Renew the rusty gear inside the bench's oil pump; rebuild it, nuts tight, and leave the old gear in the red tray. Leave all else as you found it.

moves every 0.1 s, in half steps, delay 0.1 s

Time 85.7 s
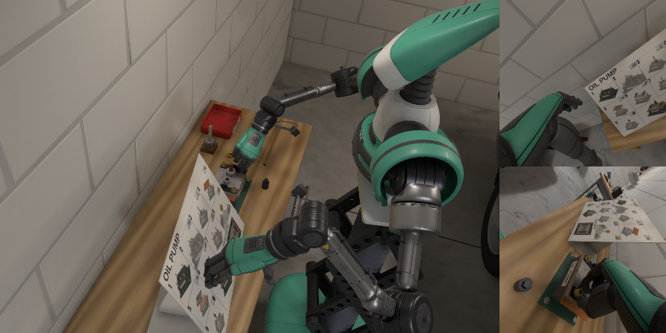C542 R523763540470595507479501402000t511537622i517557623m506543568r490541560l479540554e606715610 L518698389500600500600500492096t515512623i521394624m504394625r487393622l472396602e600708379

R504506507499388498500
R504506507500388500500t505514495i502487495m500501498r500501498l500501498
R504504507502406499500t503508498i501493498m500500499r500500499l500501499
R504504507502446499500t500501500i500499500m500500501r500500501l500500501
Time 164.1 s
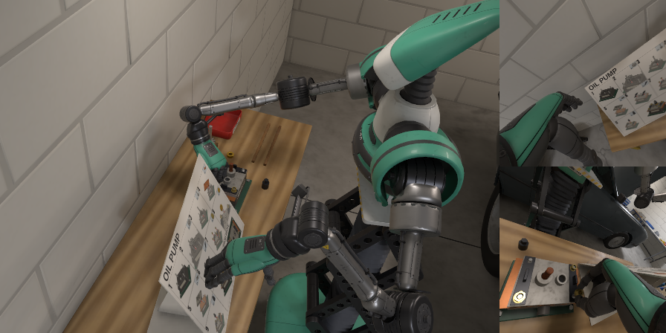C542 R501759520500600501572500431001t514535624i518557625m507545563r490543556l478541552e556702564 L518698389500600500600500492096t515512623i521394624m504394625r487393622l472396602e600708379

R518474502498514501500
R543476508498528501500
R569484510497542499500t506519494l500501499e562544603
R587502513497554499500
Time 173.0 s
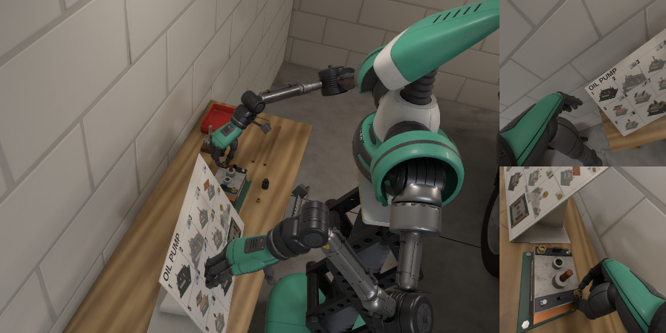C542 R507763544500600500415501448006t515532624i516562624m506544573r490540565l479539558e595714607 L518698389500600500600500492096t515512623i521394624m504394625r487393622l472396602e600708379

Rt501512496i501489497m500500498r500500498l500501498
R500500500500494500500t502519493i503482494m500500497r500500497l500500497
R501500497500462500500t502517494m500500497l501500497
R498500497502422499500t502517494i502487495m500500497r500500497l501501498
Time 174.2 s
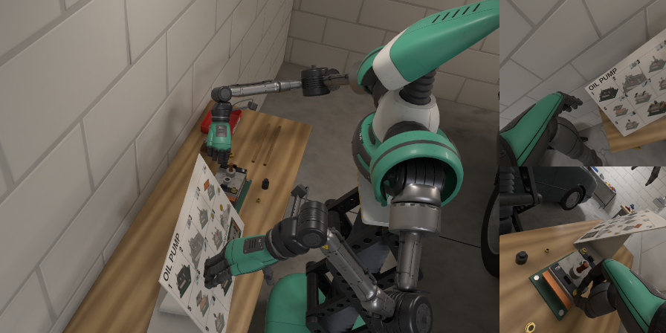C542 R507763544500600500508500400001t516534623i516557623m507544568r491540560l479540554e578711597 L518698389500600500600500492096t515512623i521394624m504394625r487393622l472396602e600708379

R500500500502540499500i500499500
R499502503502582499500
R501500504500606500500t500504499
R502500503498610501500t500504499i500498499
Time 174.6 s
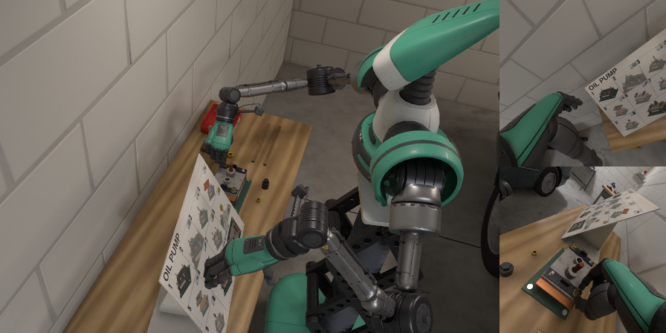C542 R507763544501600501472501404003t515533623i516558624m507544569r491540561l479540554e583712601 L518698389500600500600500492096t515512623i521394624m504394625r487393622l472396602e600708379

R503500501498610501500t501505500e557514522
R503500501500604500500t501497501i499504501m500500506r499500505l500499505e546530501
R500498500500574500500t502502500i500501501m500500505
Rt503510497i501493498m500500501r500501501l500500502
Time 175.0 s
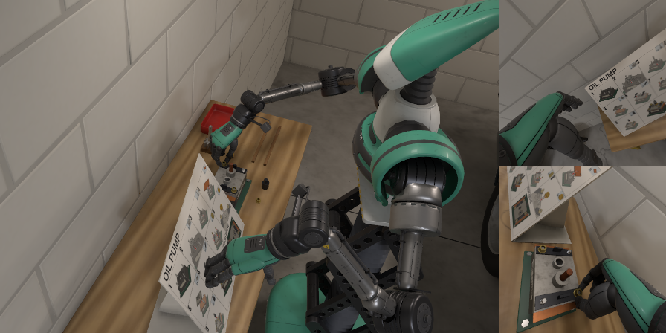C542 R507763545501600500415501447004t514532624i516559624m507544571r490540563l479539557e595714606 L518697389500600500600500492096t515512623i521394624m504394625r487393622l472396602e600708379

R498500501t502518494i502485495m500500497r500500497l500500497
R500502500501496502500r500500497l501500497
R500502500500464500500t501511497i501492498m500500497r500500497l501500498
R499502498500424500500t501512496i501491497m500500497r500500497l501501498
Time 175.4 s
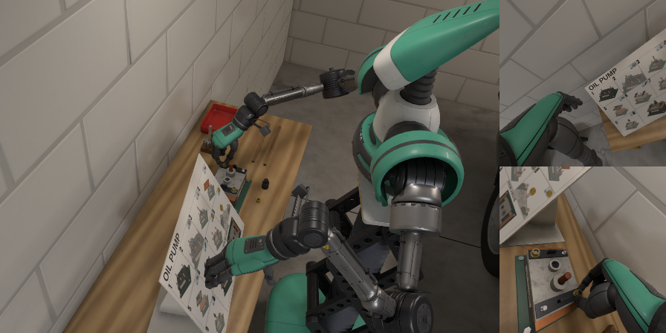C542 R507763545500600500413500451000t515537623i516555623m507544570r490540562l479539556e596716606 L518698389500600500600500492096t515512623i521394624m504394625r487393622l472396602e600708379

R497502499500400500500t501508498i501493498m500500497l500500498
R498502497500392500500t501510496i501491496m500500497r500501497l500500498
R498500497500388500500t501513495i502489495m500500497r500501497l500500498
R501500497500390500500t501512496i502489496
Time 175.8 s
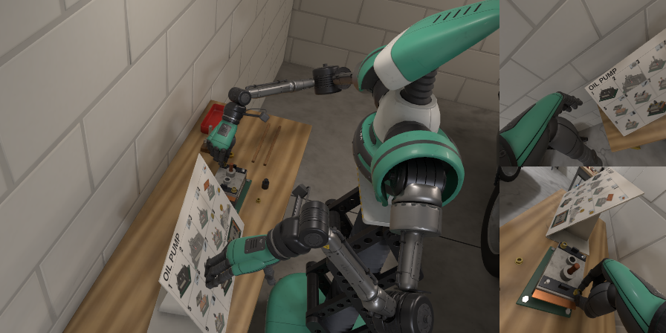C542 R507763544500600501464501407000t516535623i516556624m507544566r490541559l479540553e589712604 L518698389500600500600500492096t515512623i521394624m504394625r487393622l472396602e600708379

R501500497498422501500t500506499i501495499m500500501r500499500l501500500
R501500497499462498500t500501500i500500501r500499502l500500501
Rt499500500i500501500
R500502500t500500499i500502499l500500501
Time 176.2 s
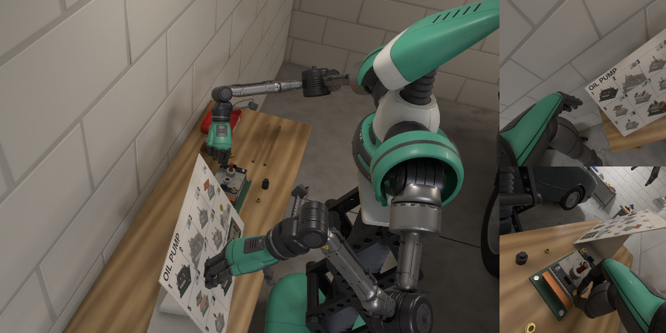C542 R507763544500600500508500400003t516533624i516558625m507544566r490540559l479540553e579711597 L518698389500600500600500492096t515512623i521394624m504394625r487393622l472396602e600708379

Ri500501499
hold
hold
Rt499501500
R502500499500502500500
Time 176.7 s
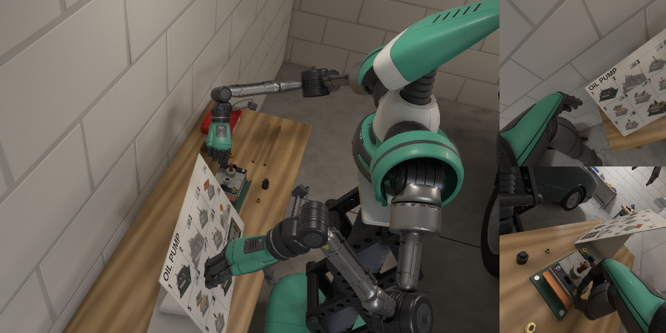C542 R507763544501600501508501400004t516532623i516559624m507544567r490540559l479540554e578711597 L518698389500600500600500492096t515512623i521394624m504394625r487393622l472396602e600708379

R500500500500532500500
R501500502501574502500t500502499
R502500503501600502500t500503499
R502500503500606500500
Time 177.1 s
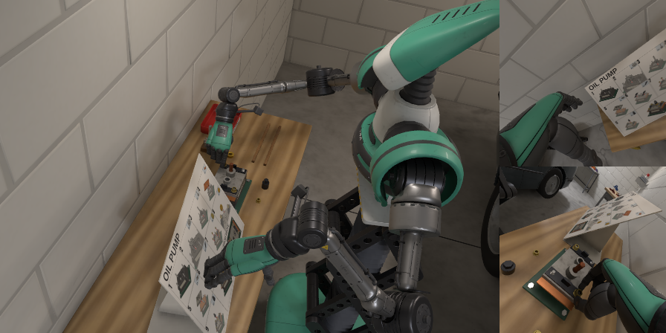C542 R507763544501600502476502403004t515532623i516559624m507544567r490540559l479540554e583712600 L518698389500600500600500492096t515512623i521394624m504394625r487393622l472396602e600708379

R501500502498608501500
R501498502498606501500t500499501i499504501m499499507r500500507l500499506
R500498500499574503500t501506499i500496499m499499506r500500505l500500505
Rt502513496i502489496m500500502r500501501l500500501
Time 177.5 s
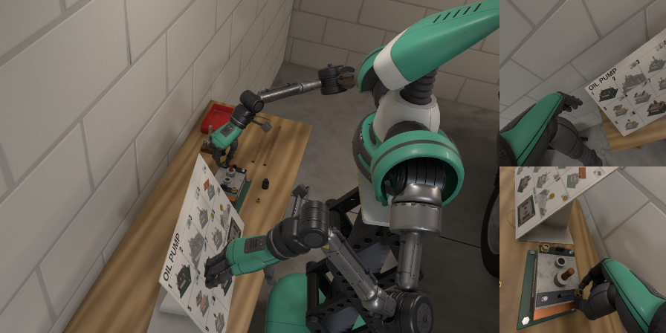C542 R508763544501600501418501443005t515532624i516562624m506543570r490540563l479539557e594713607 L518698389500600500600500492096t515512623i521394624m504394625r487393622l472396602e600708379

R498500501500506500500t502518494i503483494m500500497r500500497
R498500501500496500500t502515495i502487495r500500497
R499500498500466500500t502509498i501493498m500500497r500500497l501501498
R501500497502428499500t502505499i500496499m500500497r500500497l501501498
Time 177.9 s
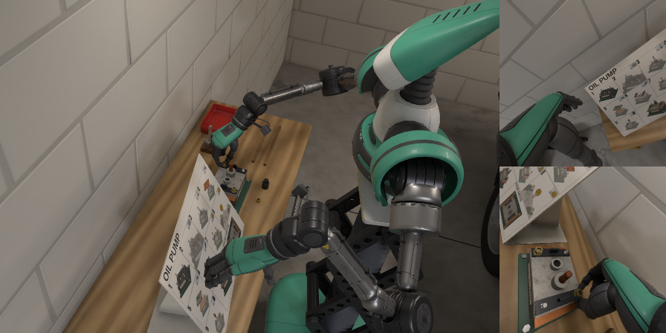C542 R507763545500600501415500447002t514534623i516559624m506543569r490540561l479539556e596714607 L518698389500600500600500492096t515512623i521394624m504394625r487393622l472396602e600708379

R501500497500404500500m500500497l501501498
R499500496500396500500t500506498i500495498m500500497r500501497l500500498
R499500496500392500500t500508497i501494498m500500497l500500498
R499498496499394498500i501494498
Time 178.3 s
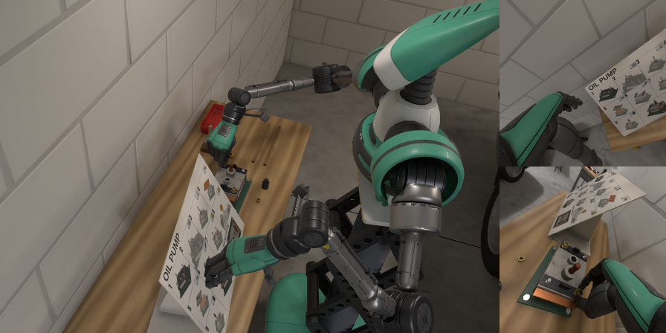C542 R507763544500600502466502406002t516534624i516558624m506543565r491541558l479540553e588711605 L518698389500600500600500492096t515512623i521394624m504394625r487393622l472396602e600708379

R501498497497426499500t500503499i500498499m500500501r500500501l501500500
R501498497500466500500t500499500i500501500l500500501
R502500499500490500500r500499501
R502500499502500499500l500500501
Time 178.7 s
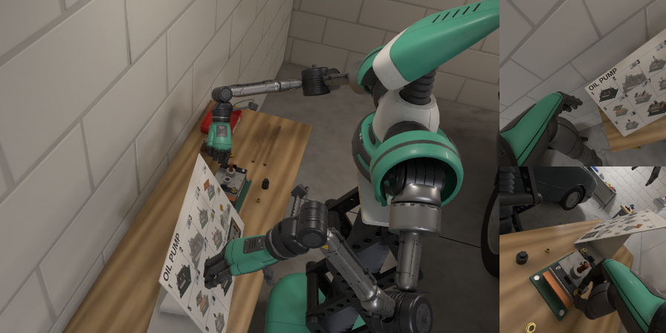C542 R507763544500600501508501400004t516532624i516559624m506543566r491541558l479540553e578711598 L518698389500600500600500492096t515512623i521394624m504394625r487393622l472396602e600708379

R500500500502536499500
R498500501502578499500
R501500504500606500500t500502500
R502500503498612501500t500502500
